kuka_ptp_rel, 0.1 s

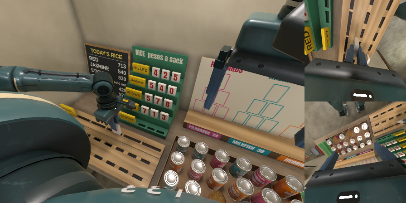R joints 123 16 -81 107 -54 97 -84, 288 3 471, 0 0 -100, 0 100 0, 110. L joints 3 89 -24 126 77 -74 138, 306 377 157, 0 0 -100, -99 -17 0, 11. Torso joints 490. Base. Head 34 43. Camera 98 47 623, 60 41 -68, 56 -83 0

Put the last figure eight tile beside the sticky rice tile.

R: PTP_REL {A1 -0.01, A2 -0.01, A3 -0.01, A4 0.05, A5 -0.02, A6 -0.04, A7 0.04}
L: PTP_REL {A1 4.14, A2 -7.25, A3 -0.41, A4 -3.77, A5 -3.14, A6 -5.94, A7 -1.41}
L: GRIP(6.1)
